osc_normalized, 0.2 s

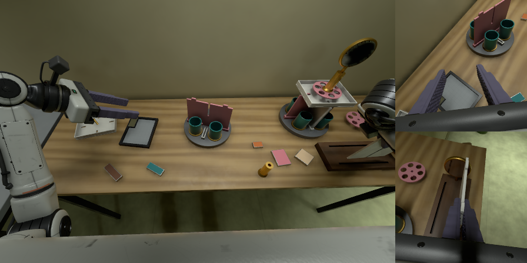R 377 -561 158, 4 -70 -72, -100 -6 0, 5. L 510 207 184, 46 -57 -68, -78 -62 0, 62. Base. Camera 143 -2 561, 58 -2 -81, -3 -100 0

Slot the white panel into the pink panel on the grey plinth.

[0.065, 0.187, 0.136, 0.018, 0.006, 0.199, 1.00, 0.000, 0.000, 0.000, 0.000, 0.000, 0.000, 0.04, 0.000, 0.000, 0.000]
